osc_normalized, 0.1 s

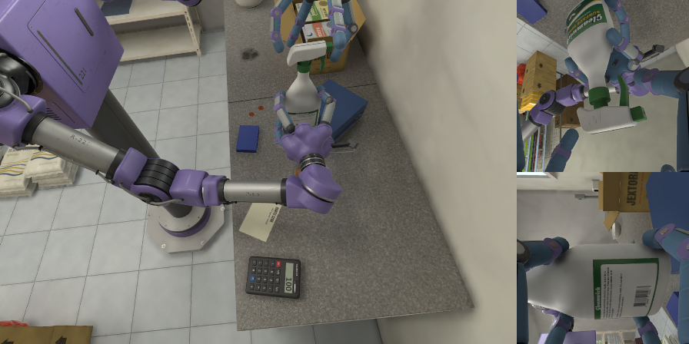R 691 -105 225, -10 99 -7, -70 -12 -71, 132, tips 0 -72 179, 82 -3 179, -3 80 179, -69 0 179. L 702 -90 398, -21 -60 -78, 94 10 -33, 113, tips 0 66 179, 143 0 160, 0 -66 179, -144 0 159. Camera 643 -638 803, -9 49 -86, 100 3 -9

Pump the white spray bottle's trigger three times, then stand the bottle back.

[0.010, -0.011, -0.002, -0.001, 0.001, -0.021, -0.20, 0.000, 0.000, 0.000, 0.000, 0.000, 0.000, 0.000, 0.000, 0.000, 0.000, 0.000, 0.000, 0.011, 0.057, 0.068, 0.006, -0.005, 0.011, -0.15, 0.000, 0.000, 0.000, 0.000, 0.000, 0.000, 0.000, 0.000, 0.000, 0.000, 0.000, 0.000]
